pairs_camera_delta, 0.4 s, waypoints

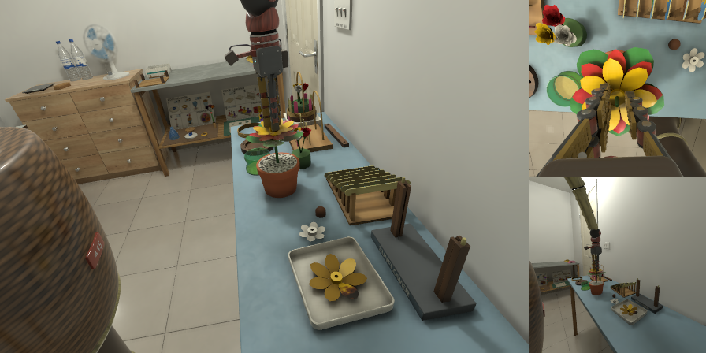R 22 -142 734, 12 84 53, 22 50 -84, 20. Camera 489, -12 -84 -54

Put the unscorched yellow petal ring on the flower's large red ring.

position x=+0 y=+1 z=+1 rotation rx=+0.3 ry=+0.1 rz=-0.1 grip=+13
